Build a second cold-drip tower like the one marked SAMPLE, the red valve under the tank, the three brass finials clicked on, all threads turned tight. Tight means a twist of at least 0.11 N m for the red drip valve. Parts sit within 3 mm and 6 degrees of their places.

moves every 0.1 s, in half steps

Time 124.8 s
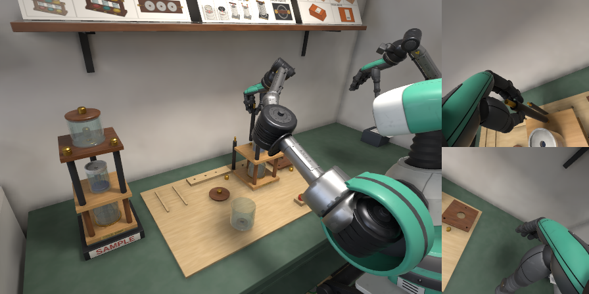C528 R644560494500600500463500593096t515488623i521606624m504606625r487607622l472604602e711572458 L537584499495600506571507430010t515467624i524441625m506443625r490458556l478458551e536562398

hold
L500502500
L498506499
L498510499498500499500
L498510499
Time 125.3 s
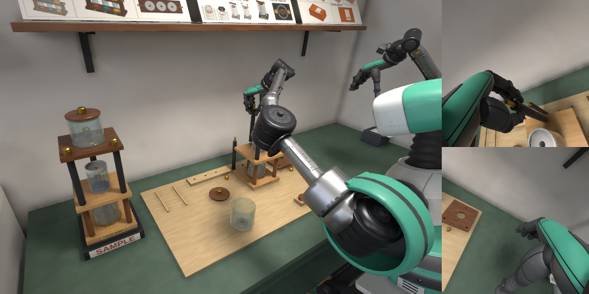C528 R644560494500600500463500593096t515488623i521606624m504606625r487607622l472604602e711572458 L537585499495600505571507430010t515467624i524441625m506443625r490458556l478458551e536562399

L500512500
L500514500
hold
hold
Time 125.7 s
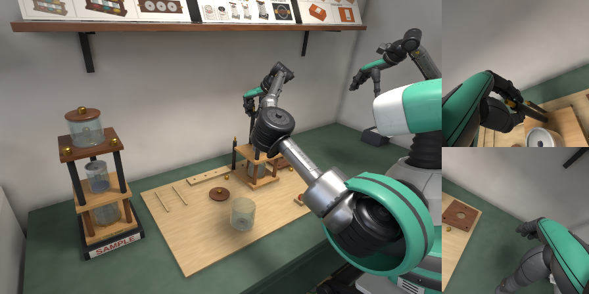C528 R644560494500600500463500593096t515488623i521606624m504606625r487607622l472604602e711572458 L537588499496600505571506430010t515467624i524441625m506443625r490458556l478458551e535563399

hold
L501498498
hold
L500504500
L500512500
L500514500t500495499i499503499m500502499
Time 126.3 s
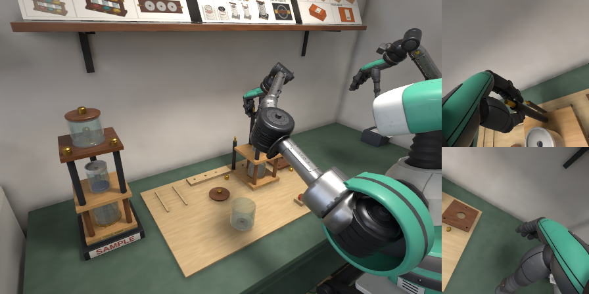C528 R644560494500600500463500593096t515488623i521606624m504606625r487607622l472604602e711572458 L537589499496600505571506430010t515467624i524441625m506443625r490458556l478458551e535564399

Lt500501500i500501500m500501500
Li500499500m500499500
L501500498t500501500i500498500m500498500
Lt500501500i500497500m500497500
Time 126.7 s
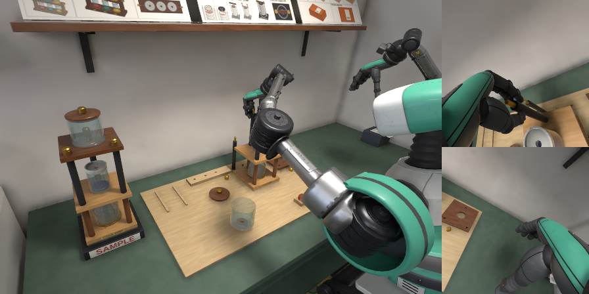C528 R644560494500600500463500593096t515488623i521606624m504606625r487607622l472604602e711572458 L537590499496600505571507430014t515469624i524439625m506441625r490458556l478458551e534564398

Lt500503500i500497500m500497500
Lt500507500i500494500m500491500r500500503l501502502
Lt500505500r500501504l500501503
Lr500502507l501502506
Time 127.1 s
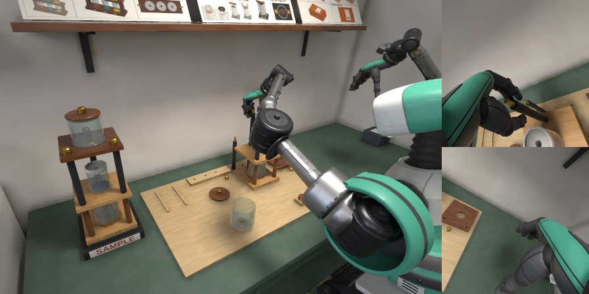C528 R644560494500600500463500593096t515488623i521606624m504606625r487607622l472604602e711572458 L537590499496600505571506430026t515474625i524433625m506433625r490458559l478459553e534564398

Lm501498500l500500504
Lr500500504l500501502
Lr500500502l500500502
L500486500r500500502
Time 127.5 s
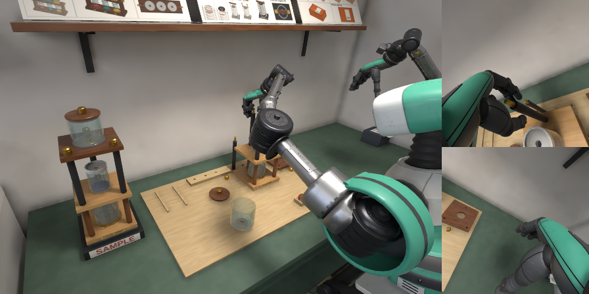C528 R644560494500600500463500593096t515488623i521606624m504606625r487607622l472604602e711572458 L537590499496600505571506430028t515475624i524433625m507432625r490459564l478460557e534564398

L500462500r500500502
L500438500r500500502l500500501
L501426498
L499432497500508500500t500501500i500498500m500499500
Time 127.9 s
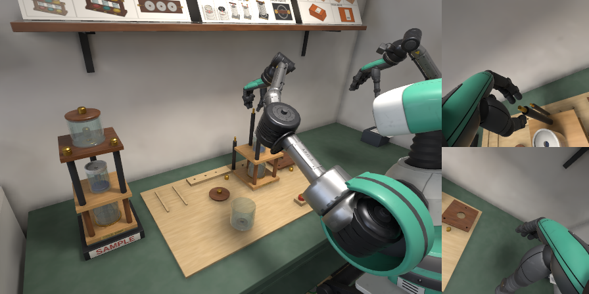C528 R644560494500600500463500593096t515488623i521606624m504606625r487607622l472604602e711572458 L537578499496600505571506430028t515475624i524433625m507432625r490460566l478460559e538561399

L492446497500520500500l501500501
L483468494502532501500
L475490492502538501500l501501501e457502472
L469516487500540500500
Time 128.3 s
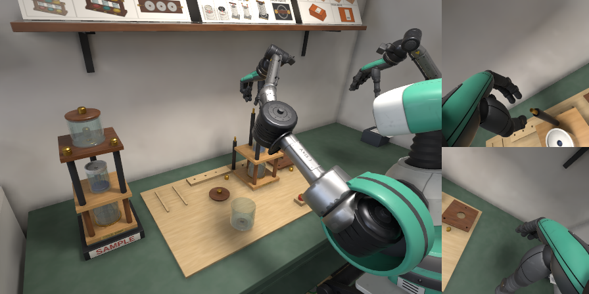C528 R644560494500600500463500593096t515488623i521606624m504606625r487607622l472604602e711572458 L533573497496600506554507416030t515475624i524431625m507431625r490460566l479461560e536559397

L462540483500540500500
L455562482501542498500
L452578486501542498500
L454586497501542498500
